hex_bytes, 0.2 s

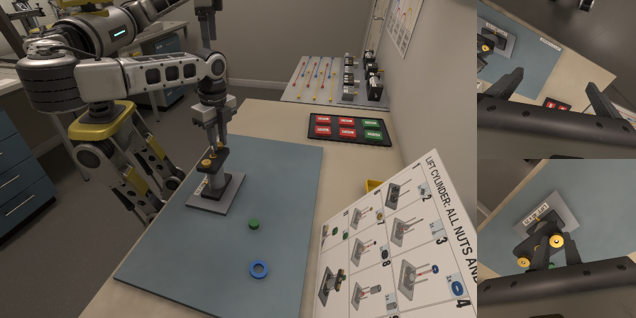R -71 373 573, 0 100 0, 69 0 73, 24. L -94 167 826, 0 100 0, 7 0 100, 110. Base. Camera 526, -3 60 80, 100 5 0

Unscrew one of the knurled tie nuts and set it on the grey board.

8008008007FE8042A4FFF800800800800800800000800800800
